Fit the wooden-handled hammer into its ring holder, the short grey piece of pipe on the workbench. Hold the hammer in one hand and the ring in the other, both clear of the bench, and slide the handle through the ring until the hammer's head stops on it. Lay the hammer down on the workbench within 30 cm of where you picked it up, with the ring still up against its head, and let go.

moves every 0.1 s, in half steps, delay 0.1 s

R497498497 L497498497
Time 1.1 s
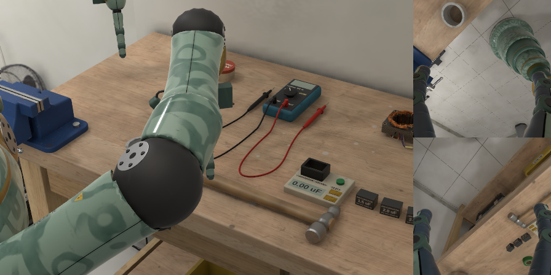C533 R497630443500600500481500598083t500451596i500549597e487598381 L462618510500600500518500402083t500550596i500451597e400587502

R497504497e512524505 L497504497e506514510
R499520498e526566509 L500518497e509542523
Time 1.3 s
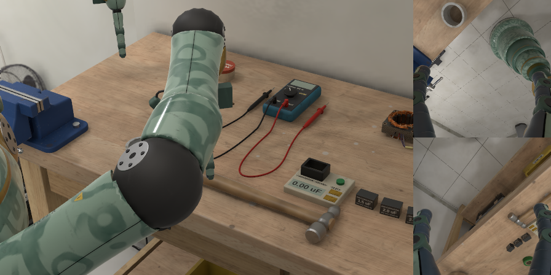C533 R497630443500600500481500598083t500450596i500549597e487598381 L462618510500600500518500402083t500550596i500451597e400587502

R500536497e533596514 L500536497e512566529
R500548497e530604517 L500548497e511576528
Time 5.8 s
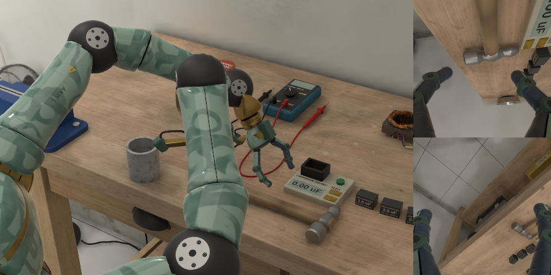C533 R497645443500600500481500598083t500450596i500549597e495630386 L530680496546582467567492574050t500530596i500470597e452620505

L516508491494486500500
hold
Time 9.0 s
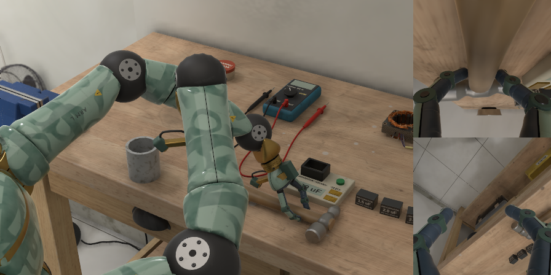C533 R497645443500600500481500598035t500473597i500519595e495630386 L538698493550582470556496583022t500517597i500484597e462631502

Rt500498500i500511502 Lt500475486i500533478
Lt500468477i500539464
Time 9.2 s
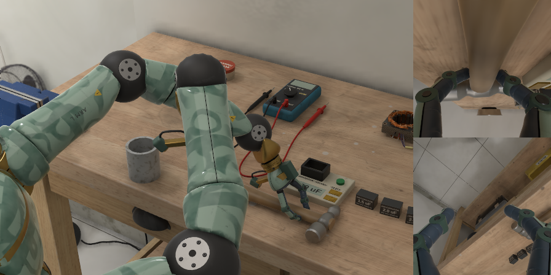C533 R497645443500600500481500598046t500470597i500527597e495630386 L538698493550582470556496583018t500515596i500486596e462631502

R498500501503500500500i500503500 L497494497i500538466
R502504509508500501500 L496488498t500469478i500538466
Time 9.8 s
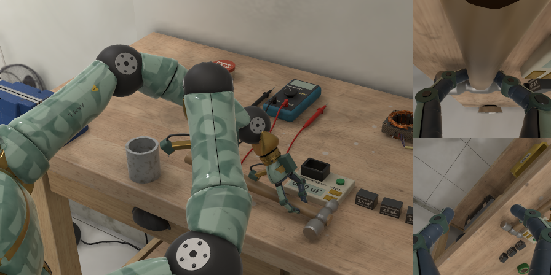C533 R499649449498599514482485597048t500471597i500529597e496630385 L537693494549582470556497582017t500514595i500486596e460628503

R519536563548500507500 L468442514497506500500
R519538565553500507500e512576505 L457440521496510498500
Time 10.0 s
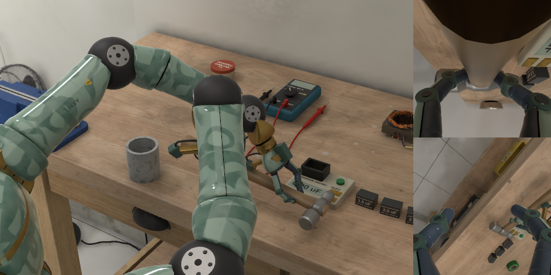C533 R502654458495594534482465592048t500471597i500529597e497636384 L534686496549581468558497581017t500514595i500486596e455624505

R520538564556500507500 L444444529496514498500
R518536561559500508500 L433448536496516498500
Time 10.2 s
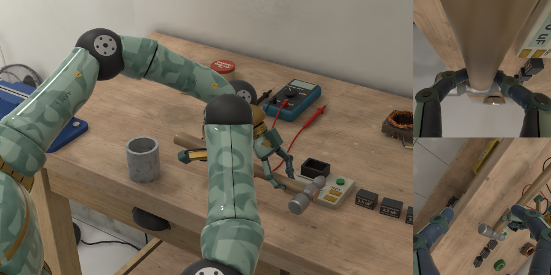C533 R503657464493587548483451586048t500471597i500529597e498640385 L530682498548580465561498579017t500514595i500486596e452623506

R515532555559500508500 L423456539495518497500
R513530549559502508500 L416462540495518497500
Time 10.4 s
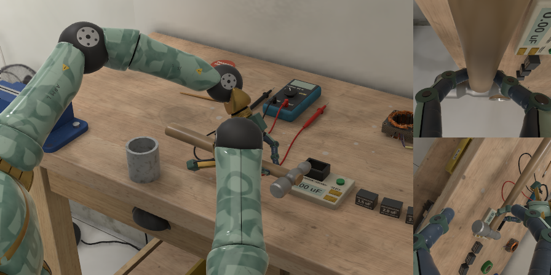C533 R506661471491575566485434573048t500471597i500530597e499649384 L523677502546579461566499575017t500514595i500486596e445621510

R512526542559502508500 L412466538493520498500
R511522535559500508500 L415470533493522498500
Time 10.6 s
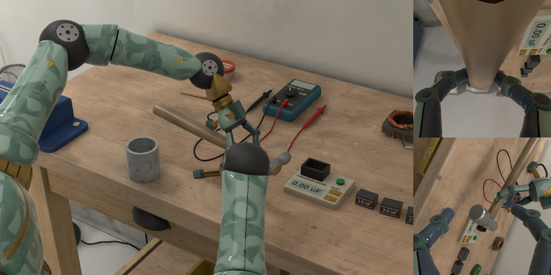C533 R507664478489554583488416553048t500471597i500530597e497663384 L512673508544578454572500569017t500514595i500486596e432623516

R506516526557500509500 L431476517493522498500
R503510519555500509500 L452480496494522500500
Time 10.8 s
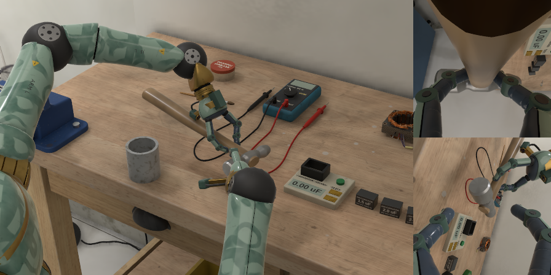C533 R508666481488535593490406534048t500471597i500530597e495672384 L504671511540576449578501563017t500514595i500486596e426625518

R501504510545500506500 L478482480494520500500
R500502503529500504500 L496484474494514500500
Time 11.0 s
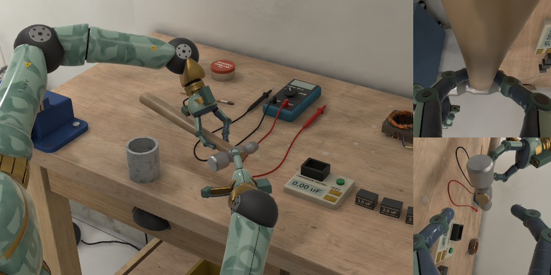C533 R509667483487518598493402517048t500471597i500530597e491679385 L501669509536575445582502557017t500514595i500486596e424626519

R499500498517500501500 L505488478497508500500
hold
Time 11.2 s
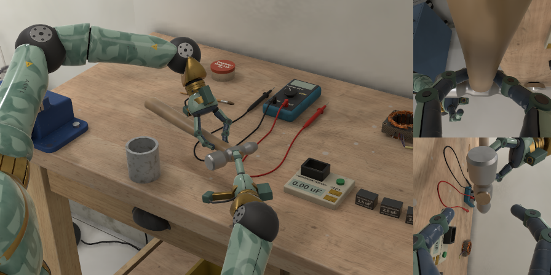C533 R509667483487511599494401510048t500471597i500530597e490682386 L502668506535574442584503554017t500514595i500486596e425625518

L498496494t500471480i500539463
hold
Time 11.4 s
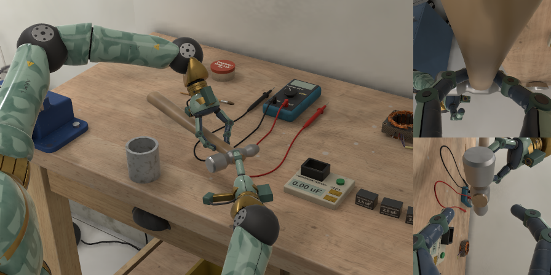C533 R509667483487510599494401510048t500471597i500530597e489682386 L502668506534574442584503553017t500514595i500486596e426625518

hold
hold
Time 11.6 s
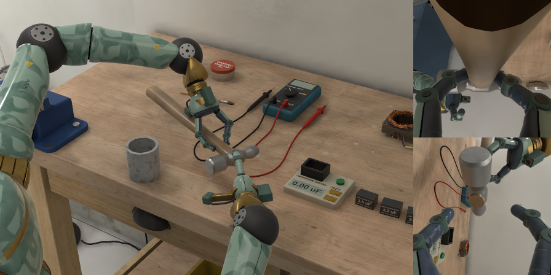C533 R509667483487511599493401510048t500471597i500530597e489682386 L502668506534574442584503554017t500514595i500486596e426625518

hold
R495496494
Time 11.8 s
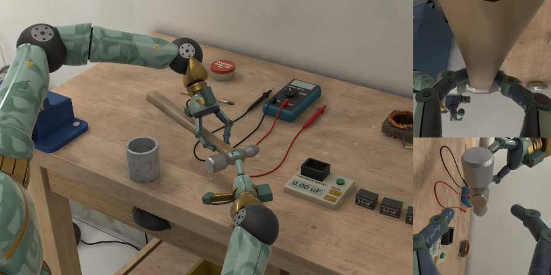C533 R509667483487511599493401510048t500471597i500530597e489682386 L502668506534574442584503554017t500514595i500486596e426625518

hold
R496496495
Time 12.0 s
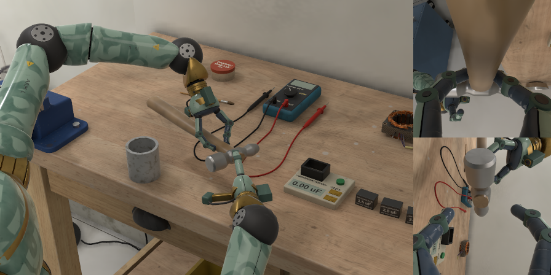C533 R509666483487511599493401510048t500471597i500530597e489682385 L502668506534574442584503554017t500514595i500486596e426625518

hold
hold
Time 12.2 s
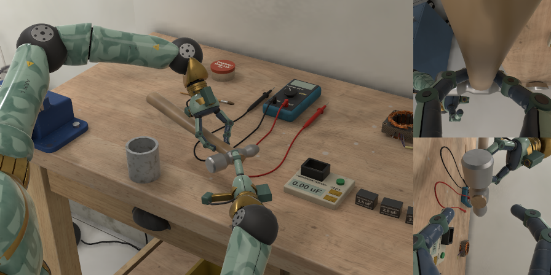C533 R509666483487511599493401510048t500471597i500530597e490682385 L502668506534574442584503554017t500514595i500486596e426625518

R496502508505500503500t500503500i500496500 L496496498502500499500
R494508521508500506500t500505499i500492499 L496496498502500496500
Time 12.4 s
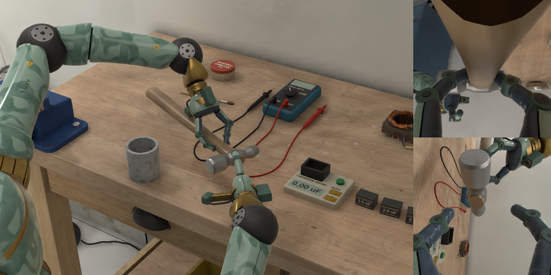C533 R509667483487509599494401509047t500471597i500529597e489683386 L502668506535574443584502554017t500514595i500486596e425625518

R493510535511498507500t500517496i500475494 L496496498503500495500
R491508542511498507500t500507499i500490499 L497496497503500495500
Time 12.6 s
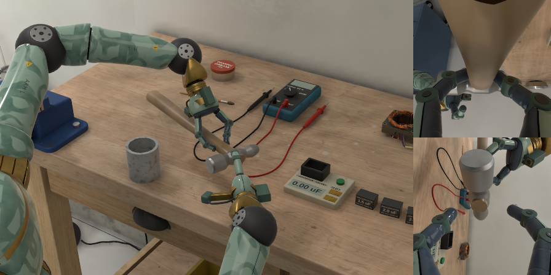C533 R508668486486507599496400506039t500475596i500524596e488684388 L502668506536574443584500554017t500514595i500486596e425625518

R491506542t500497501i500505501
R493500538e494486539
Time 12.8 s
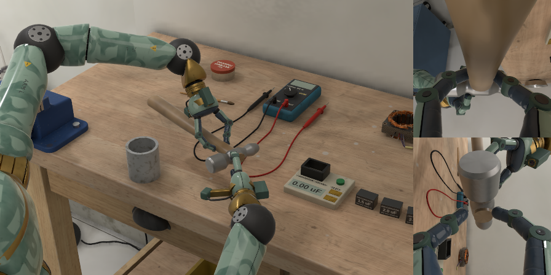C533 R508669491486503599499400502021t500482595i500514595e486685393 L502668506537574444584498554017t500514595i500486596e424625519

R493498529t500494501e497484531
R494498518
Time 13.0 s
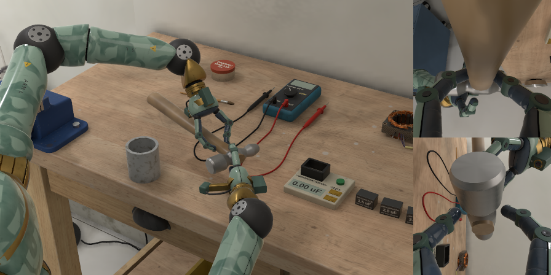C533 R507669496486503599499400502037t500475596i500523597e485683398 L502668506537574444584498554017t500514595i500486596e424626519

R495498507i500502500
hold
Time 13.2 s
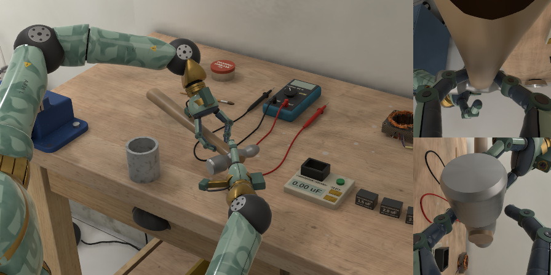C533 R507669497486503599499400502039t500474596i500525597e485682399 L502668506537574444584498554017t500514595i500486596e424625519

hold
Rt500505500i500495500
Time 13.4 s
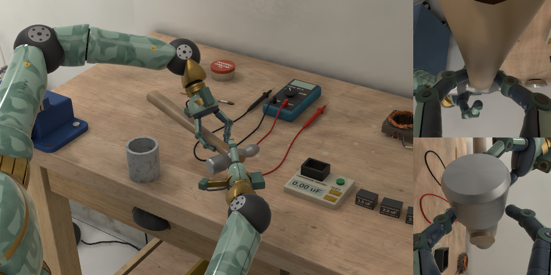C533 R507669497486503599499400502040t500474596i500525597e485682399 L502668506537574444584498554017t500514595i500486596e424625519

hold
Rt500505500i500495500
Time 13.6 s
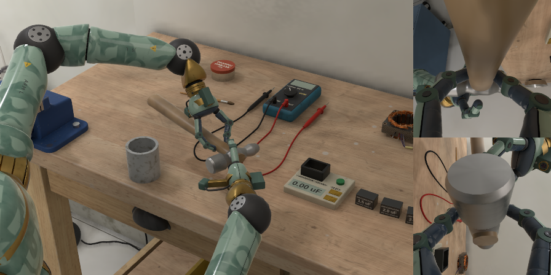C533 R507669497486503599499400502036t500477597i500523597e485682399 L502668506537574444584498554017t500514595i500486596e424625519

Rt500505500i500495500
Rt500505500i500495500
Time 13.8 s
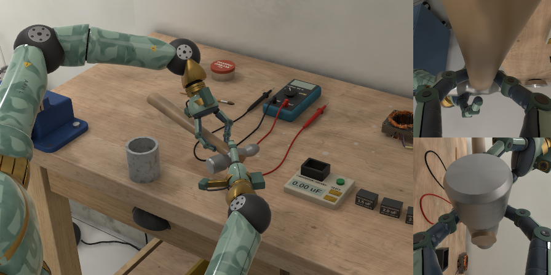C533 R507669497486503599499400502028t500480597i500520597e485682399 L502668506537574444584498554017t500514595i500486596e424625519

Rt500505500i500495500
Rt500505500i500495500
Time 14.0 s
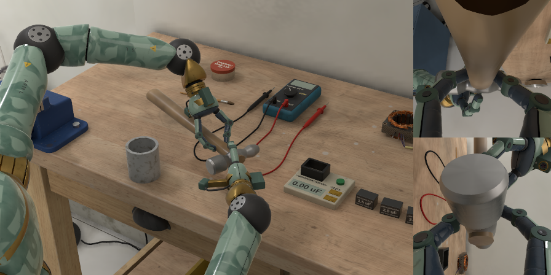C533 R507669497486503599499400502023t500483596i500517597e485682399 L502668506537574444584498554017t500514595i500486596e424626519

Rt500505500i500495500
Rt500505500i500495500
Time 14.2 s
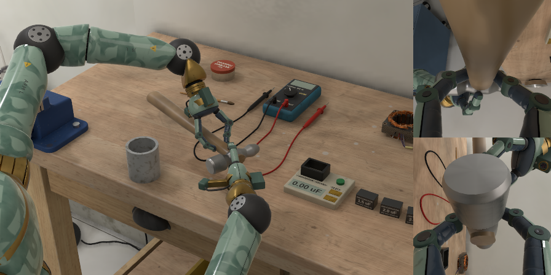C533 R507669497486503599499400502017t500486597i500514597e485682399 L502668506537574444584498554017t500514595i500486596e424625519

Ri500499500
Rt500510496i500485494
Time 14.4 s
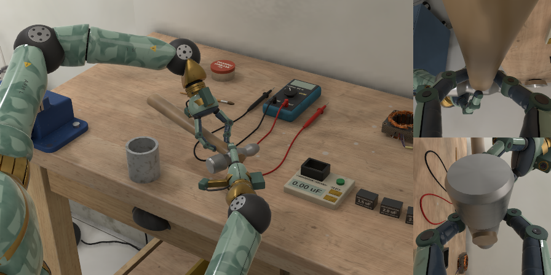C533 R507669497486503599499400502016t500487597i500514597e485682399 L502668506537574444584498554017t500514595i500486596e424625519

Rt500519489i500473484
Rt500524484i500466474
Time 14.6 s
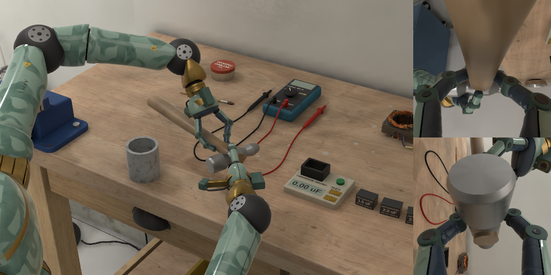C533 R507669497486503599499400502013t500489596i500513597e485682399 L502668506537574444584498554017t500514595i500486596e424625519

R497496497
Rt500524484i500466473 Lt500471481i500539462
